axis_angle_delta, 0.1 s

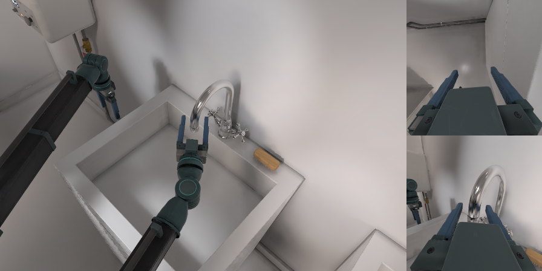R 851 147 335, 76 64 1, 64 -76 -1, 56. L 796 571 95, 0 0 -100, 0 -100 0, 80. Camera 422 -273 1048, 45 41 -79, 69 -73 2

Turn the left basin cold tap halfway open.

right position: -0.1 0.0 -1.0; rotation: -0.42 0.76 0.50 3.0
left position: 0.0 0.0 0.0
